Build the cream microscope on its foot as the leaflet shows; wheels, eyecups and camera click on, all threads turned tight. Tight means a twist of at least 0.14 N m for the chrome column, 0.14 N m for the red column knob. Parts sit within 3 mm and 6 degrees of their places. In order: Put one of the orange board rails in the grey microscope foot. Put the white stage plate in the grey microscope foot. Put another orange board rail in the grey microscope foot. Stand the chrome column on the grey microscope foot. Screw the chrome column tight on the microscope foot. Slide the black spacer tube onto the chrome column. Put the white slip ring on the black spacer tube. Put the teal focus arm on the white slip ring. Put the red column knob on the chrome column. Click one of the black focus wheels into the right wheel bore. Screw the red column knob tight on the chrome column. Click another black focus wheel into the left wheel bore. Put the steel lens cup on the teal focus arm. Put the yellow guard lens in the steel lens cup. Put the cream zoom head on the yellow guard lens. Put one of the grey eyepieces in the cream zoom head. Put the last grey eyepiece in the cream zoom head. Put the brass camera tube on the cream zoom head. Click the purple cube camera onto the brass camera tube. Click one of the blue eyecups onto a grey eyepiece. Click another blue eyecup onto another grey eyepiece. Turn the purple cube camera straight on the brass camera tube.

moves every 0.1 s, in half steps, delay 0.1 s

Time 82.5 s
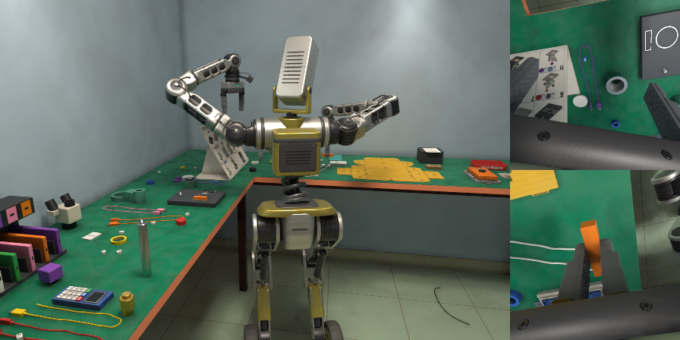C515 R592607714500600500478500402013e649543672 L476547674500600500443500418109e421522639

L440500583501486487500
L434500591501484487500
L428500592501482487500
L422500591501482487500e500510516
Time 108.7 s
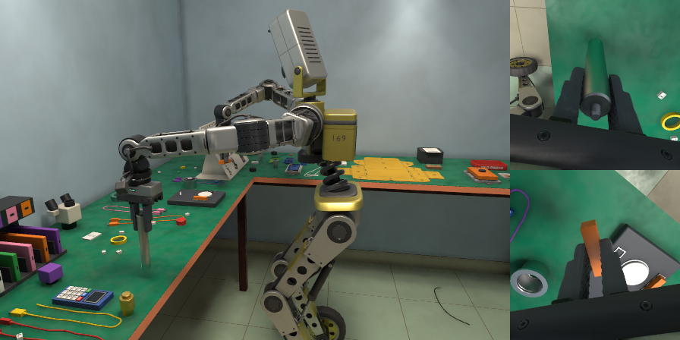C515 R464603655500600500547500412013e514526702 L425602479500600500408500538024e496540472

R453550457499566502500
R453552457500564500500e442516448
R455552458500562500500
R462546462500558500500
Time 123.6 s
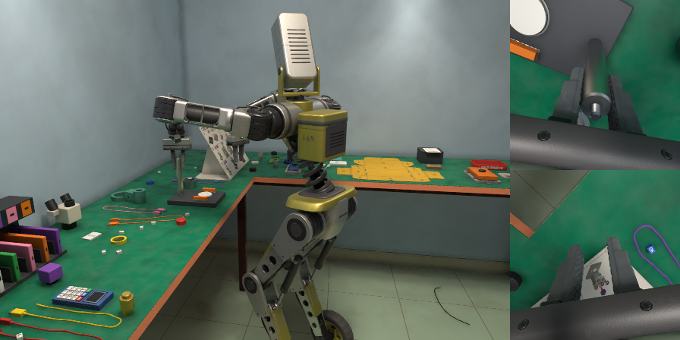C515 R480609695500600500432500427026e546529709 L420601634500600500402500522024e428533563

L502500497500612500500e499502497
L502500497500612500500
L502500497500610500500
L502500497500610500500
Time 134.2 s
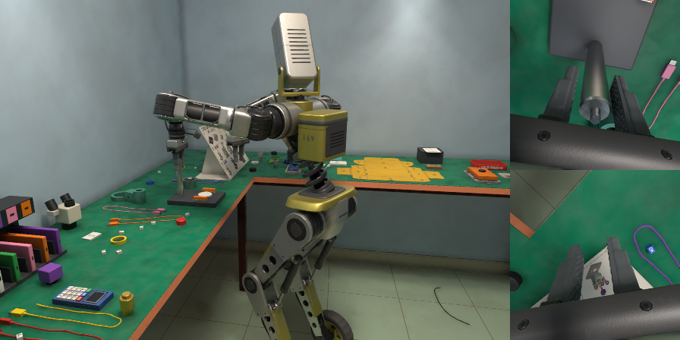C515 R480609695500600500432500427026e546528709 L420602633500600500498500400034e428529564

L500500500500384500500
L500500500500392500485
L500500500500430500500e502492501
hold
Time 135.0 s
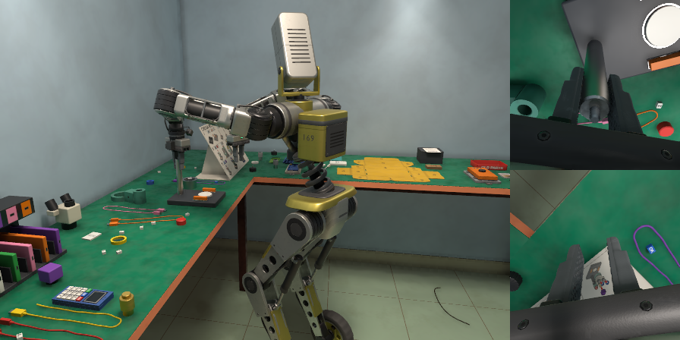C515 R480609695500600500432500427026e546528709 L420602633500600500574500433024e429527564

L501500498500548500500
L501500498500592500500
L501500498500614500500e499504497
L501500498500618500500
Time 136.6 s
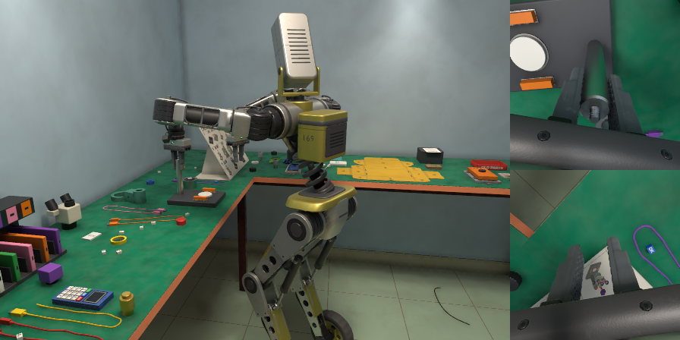C515 R480609695500600500432500427026e546528709 L419602633500600500428500569024e427534562

L503500502500618500500
L504500500500618500500e499506502
L504500500500620500500
L504500500500620500500e500502500
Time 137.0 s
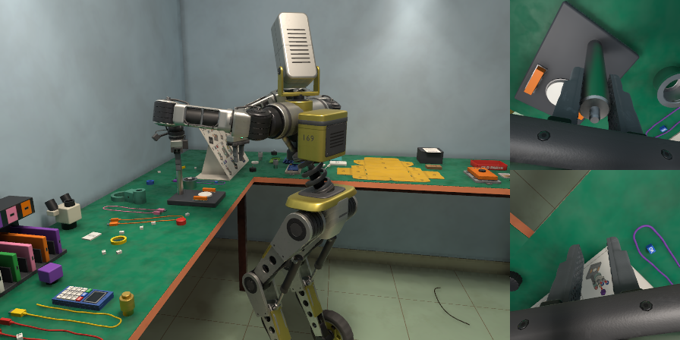C515 R480609695500600500432500427026e546528709 L419602633500600500506500600024e427535562

L504500500500618500500
L504500500500618500500
L505500499500618500500e499504502
L505500499500610500500
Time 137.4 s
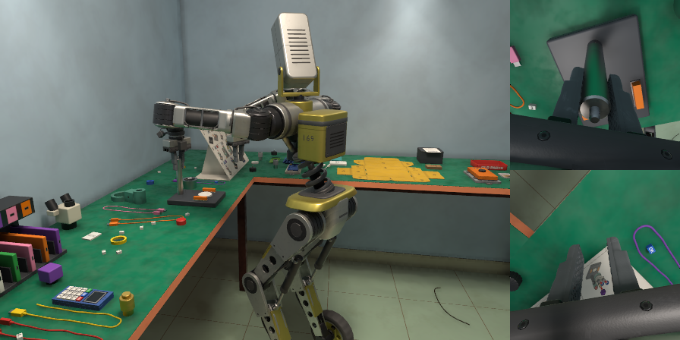C515 R480609695500600500432500427026e546528709 L419602633500600500580500559024e427537562

L504500498500570500500
L504500498500526500500
hold
hold
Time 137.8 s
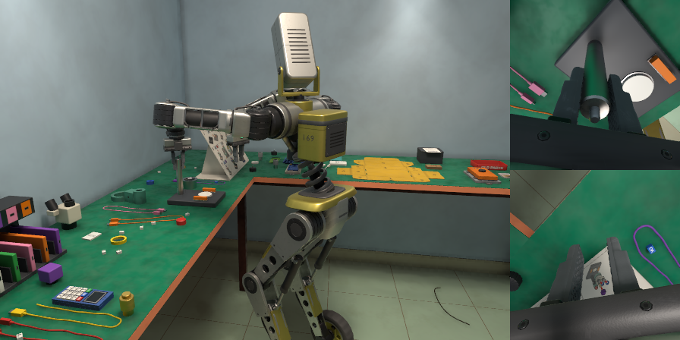C515 R480609695500600500432500427026e546528709 L419602633500600500595500532024e427537562

L504500498500500500510
hold
hold
L499500502
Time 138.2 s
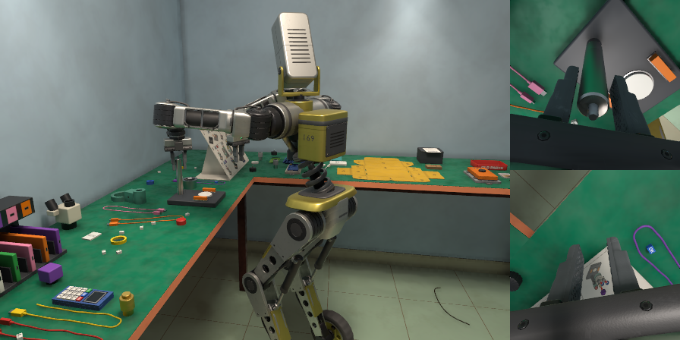C515 R480609695500600500432500427026e546528709 L420602633500600500595500532034e427537562

hold
hold
L500500500500474500500
L500500500500428500500e501492503
L500500500500394500500
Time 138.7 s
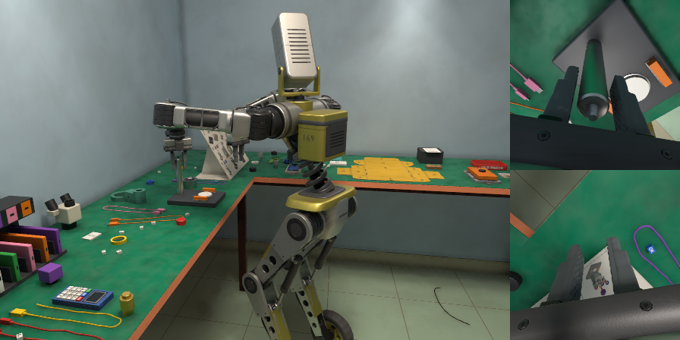C515 R480609695500600500432500427026e546528709 L420602633500600500585500553034e427537562

L500500500500384500500
L500500500500382500500e501494503
L500500500500382500500
L500498500500382500500e502490501
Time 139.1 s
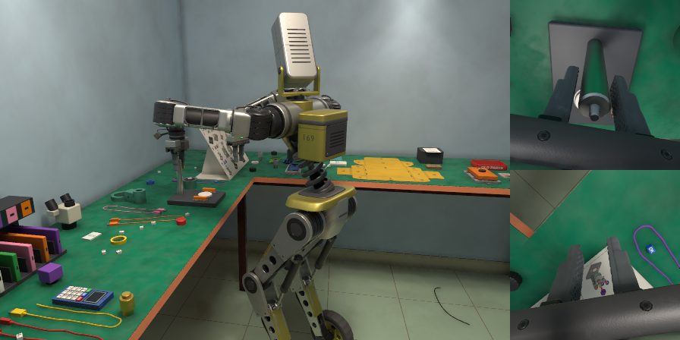C515 R480609695500600500432500427026e546528709 L420602633500600500514500599034e427535562

L500500500498382499500
L500500500500382500500
L500500500500382500500e501494503
L498500499500382500500
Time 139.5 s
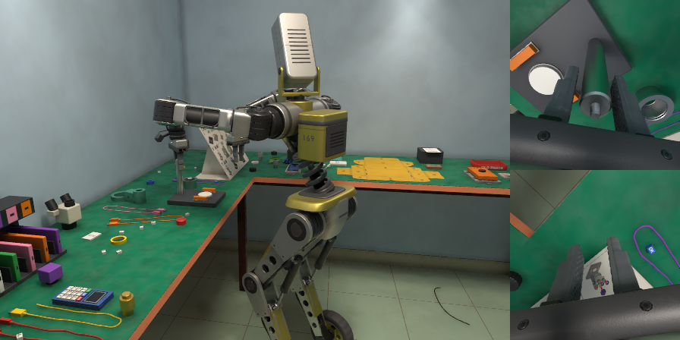C515 R480609695500600500432500427026e546528709 L420602633500600500433500575034e427534563

L500500500500382500500e502490501
L500502500500382500500
L500500500500382500500
L500500500500382500500e502490501
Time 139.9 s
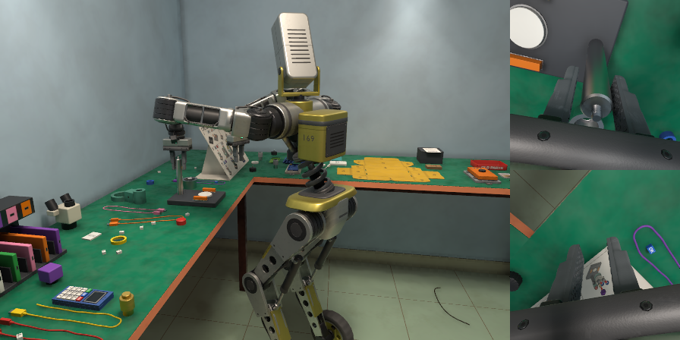C515 R480609695500600500432500427026e546528709 L420602633500600500400500497034e428533563

L500500500500382500500
L502498501500382500500
L500500500500382500500e502488504
L500500500500384500500
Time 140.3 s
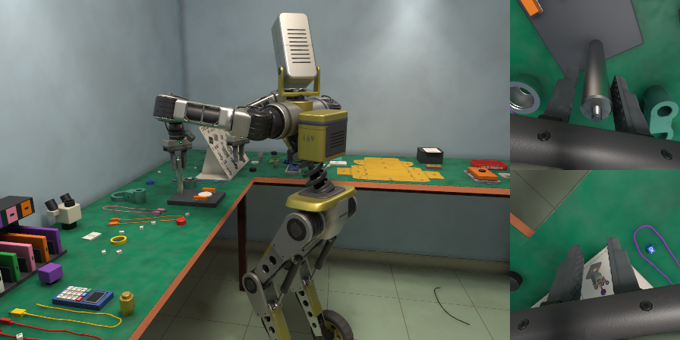C515 R480609695500600500432500427026e546528709 L420602633500600500438500421034e428531563

L500500500500384500500
L500500500500382500500
L500500500500382500500e502488504
L500500500500382500500
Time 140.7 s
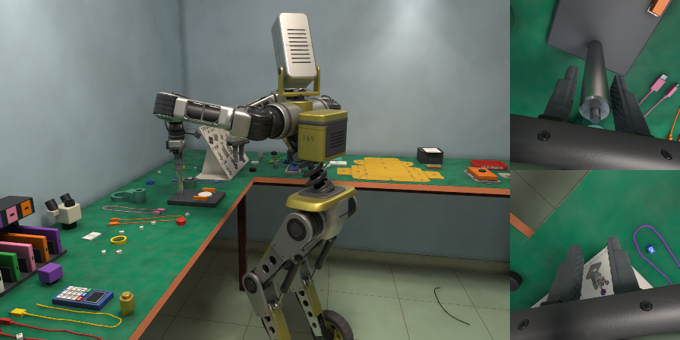C515 R480609695500600500432500427026e546528709 L420602633500600500520500402034e428529564

L500500500500382500500
L500500500500408500485e503490502
L500500500500454500500
hold
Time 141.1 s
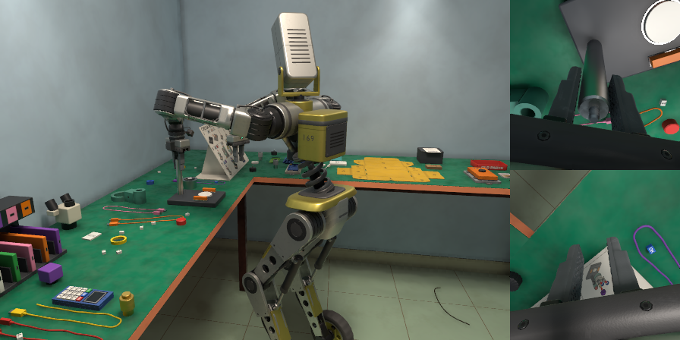C515 R480609695500600500432500427026e546529709 L420602633500600500574500433024e429527565

hold
hold
L500498500500500500494
L500498500500526500500
L500498500500572500500
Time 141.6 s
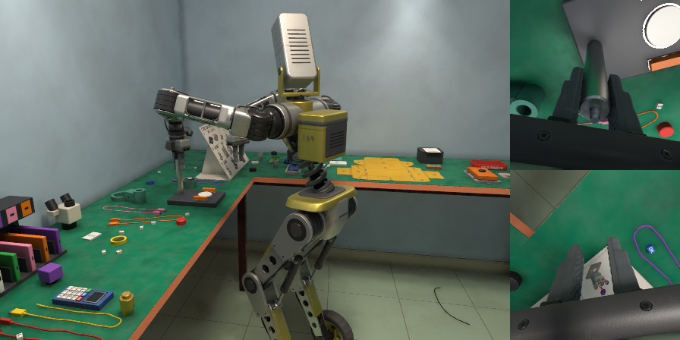C515 R480609695500600500432500427026e546529709 L420602633500600500570500428024e429528564

L500498500500606500500e498508496
L500498500500616500500
L500498500500618500500
L500498500500618500500e499504497
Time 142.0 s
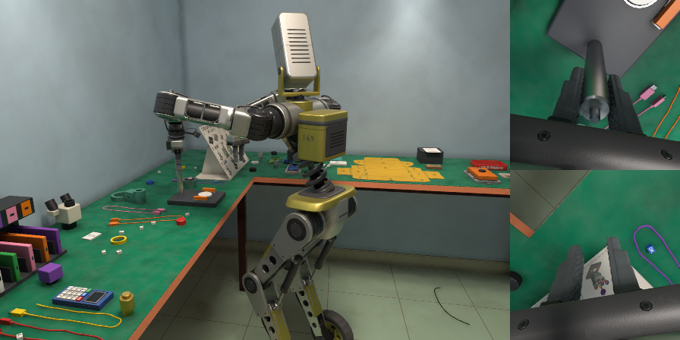C515 R480609695500600500432500427026e546528709 L420602633500600500495500400024e428530564

L502498501500618500500
L502498501500618500500
L502498501500618500500e498508499
L502498501500618500500
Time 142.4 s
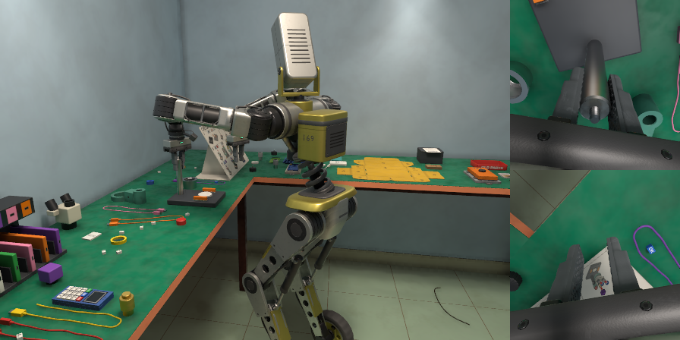C515 R480609695500600500432500427026e546528709 L420602633500600500421500439024e428532563

L501498503500618500500
L501498503500618500500e499504502
L502498501500618500500
L503498502500618500500
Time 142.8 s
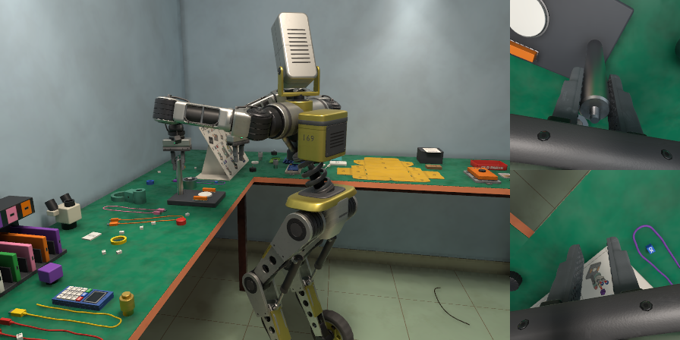C515 R480609695500600500432500427026e546528709 L419602633500600500402500521024e427533563

L503498502500618500500e500502500
L503498502500618500500
L503498502498618499500
L503498502500618500500e499504502
